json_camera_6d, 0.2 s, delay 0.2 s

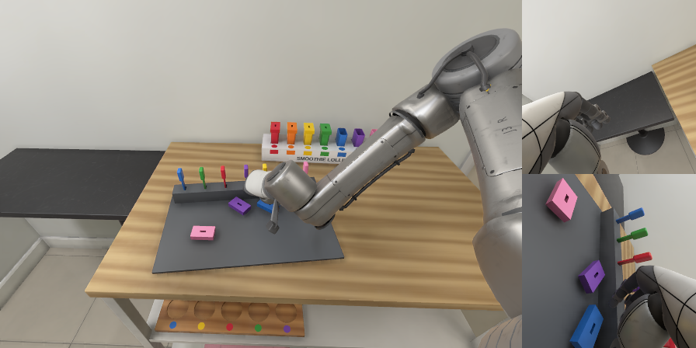R 18 67 700, 31 35 89, -83 -35 43, 49, tips 11 6 134, 17 95 135, 7 47 80, -11 44 71. L -494 -10 360, 0 77 63, 31 60 -74, 104, tips 9 10 133, 25 -112 135, 7 -113 135, -11 -113 131. Base. Head -18 39. Camera 1349, 0 -77 -63
{"right": {"position": [0.018, 0.067, 0.700], "rotation": [-0.462, 0.868, -0.183, -0.832, -0.354, 0.427], "gripper": 0.049, "thumb": [0.011, 0.006, 0.134], "index": [0.017, 0.095, 0.135], "middle": [0.007, 0.047, 0.080], "ring": [-0.011, 0.044, 0.071]}, "left": {"position": [-0.494, -0.010, 0.360], "rotation": [0.950, -0.197, 0.243, 0.313, 0.601, -0.736], "gripper": 0.104, "thumb": [0.009, 0.010, 0.133], "index": [0.025, -0.112, 0.135], "middle": [0.007, -0.113, 0.135], "ring": [-0.011, -0.113, 0.131]}, "base": [0.000, 0.000, 0.000], "head": [-0.319, 0.683]}

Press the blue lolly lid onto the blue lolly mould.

{"right": {"position": [0.019, 0.077, 0.709], "rotation": [-0.457, 0.872, -0.173, -0.832, -0.351, 0.429], "gripper": 0.049, "thumb": [0.012, 0.006, 0.134], "index": [0.017, 0.095, 0.135], "middle": [0.007, 0.047, 0.080], "ring": [-0.011, 0.044, 0.071]}, "left": {"position": [-0.494, -0.010, 0.360], "rotation": [0.950, -0.197, 0.244, 0.313, 0.602, -0.735], "gripper": 0.104, "thumb": [0.009, 0.010, 0.133], "index": [0.025, -0.112, 0.135], "middle": [0.007, -0.113, 0.135], "ring": [-0.011, -0.113, 0.131]}, "base": [0.000, 0.000, 0.000], "head": [-0.316, 0.684]}
